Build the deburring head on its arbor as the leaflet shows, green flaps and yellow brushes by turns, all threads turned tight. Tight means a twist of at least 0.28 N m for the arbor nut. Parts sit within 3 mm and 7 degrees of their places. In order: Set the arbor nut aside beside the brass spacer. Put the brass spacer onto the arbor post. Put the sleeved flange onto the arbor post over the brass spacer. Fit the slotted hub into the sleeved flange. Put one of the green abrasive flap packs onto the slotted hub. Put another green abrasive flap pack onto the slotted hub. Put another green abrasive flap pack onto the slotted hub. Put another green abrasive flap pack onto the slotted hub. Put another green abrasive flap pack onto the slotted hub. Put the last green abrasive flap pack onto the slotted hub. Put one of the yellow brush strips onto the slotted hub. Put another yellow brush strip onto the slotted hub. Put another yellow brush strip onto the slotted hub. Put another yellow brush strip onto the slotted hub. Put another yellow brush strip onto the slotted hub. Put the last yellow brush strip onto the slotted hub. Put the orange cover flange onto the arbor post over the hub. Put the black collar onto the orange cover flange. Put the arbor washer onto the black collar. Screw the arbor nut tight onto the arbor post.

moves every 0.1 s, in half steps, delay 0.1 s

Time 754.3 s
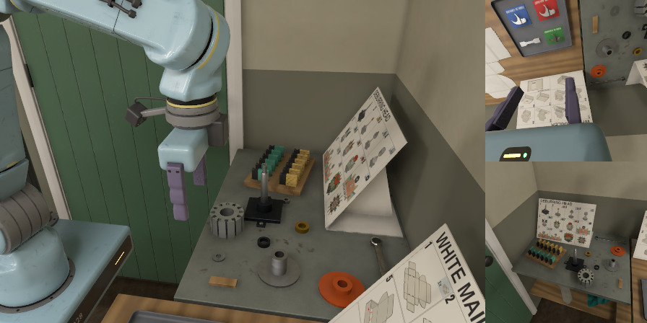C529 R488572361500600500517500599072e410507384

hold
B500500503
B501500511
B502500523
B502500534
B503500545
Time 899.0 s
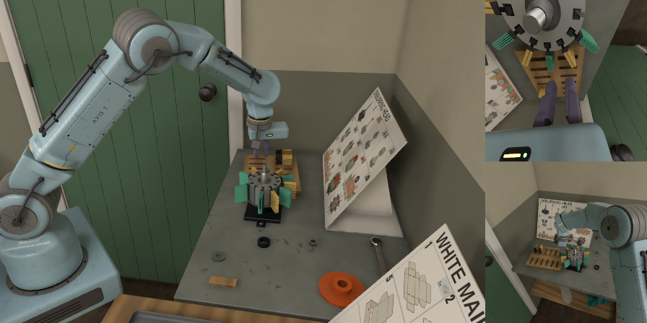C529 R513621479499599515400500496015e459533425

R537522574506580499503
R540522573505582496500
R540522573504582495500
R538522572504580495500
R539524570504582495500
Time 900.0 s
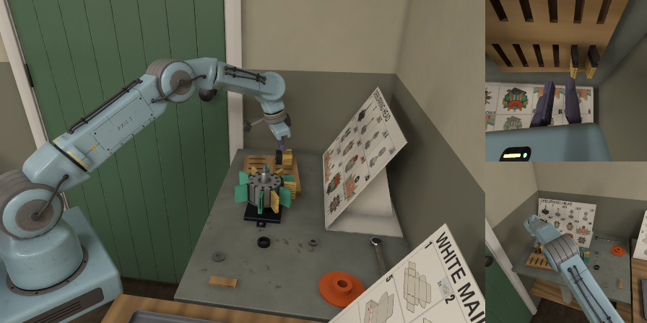C529 R534633516522597504486499599018e459564465

R510520520500524497500
R505514509501512498500
R503508502
hold
hold
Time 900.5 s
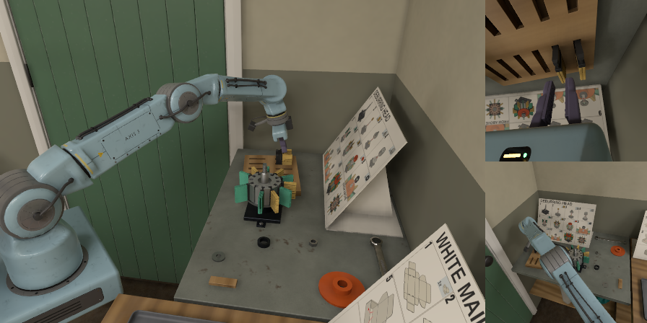C529 R536638521524597500508499600018e461578470

hold
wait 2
R500506500
R501512498500498500500
R501520498
R500526497
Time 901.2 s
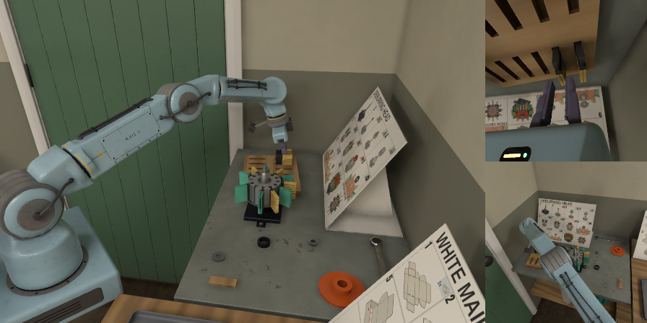C529 R537640521524597500507498600018e461578470

R500526497
R500518497
R500512497
R500506500
hold
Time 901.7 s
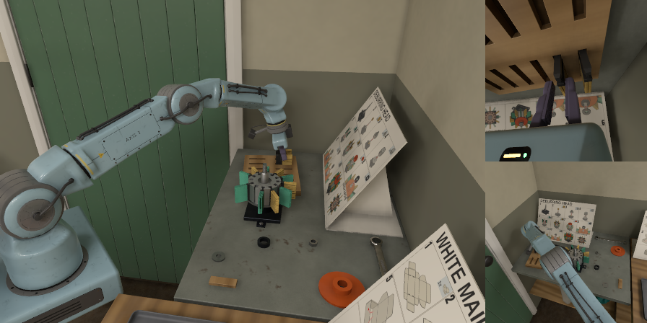C529 R536645520524597500507498600018e461579471

hold
R501500498500500500482
hold
R500500500
hold
hold
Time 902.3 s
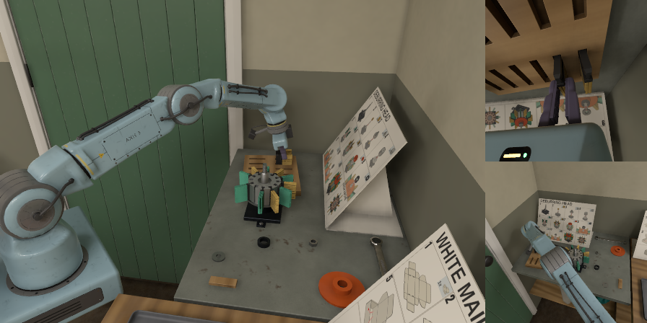C529 R537645520524597500507498600010e461579471

hold
hold
hold
R500492500
R500482500
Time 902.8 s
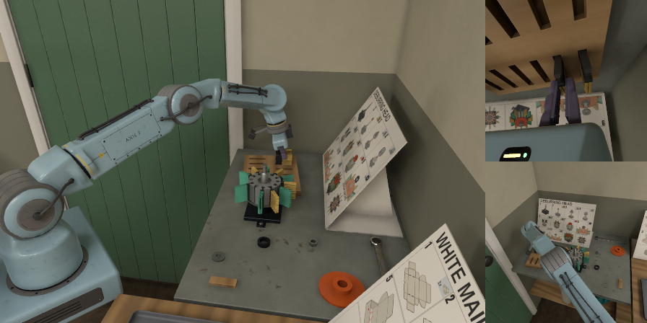C529 R536645520524597500507499600009e461579471

R500460500
R498440496500502500500
R489430484500512500500
R479436471500526500500
R466452456500542500500
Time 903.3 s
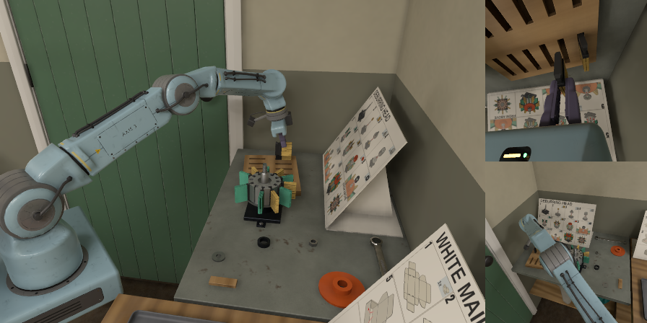C529 R535631518524597499513498599009e460572469

R455468440499556502500
R445474427499568502500
R438476417499576502500
R433476410499582502500
R435478407499584502500
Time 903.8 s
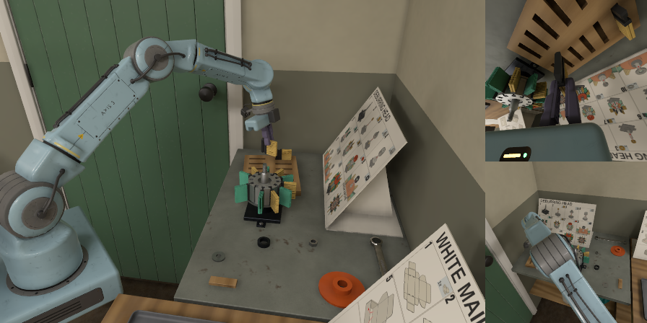C529 R521623500518597486566499575009e447550467

R446478406499584502500
R460478401499584502500
R475478395499584502500
R486478393499584502500
R493478394499584502500
